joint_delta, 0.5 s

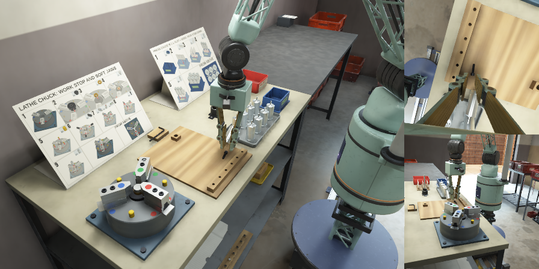R joints -39 33 127 1 20 -63, 488 376 56, -1 0 -100, 98 19 -1, 22. Torso joints 92. Base. Camera 94 1133 701, 45 -67 -58, -83 -56 1

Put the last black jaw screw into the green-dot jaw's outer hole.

R502519504501474482478 B500500500
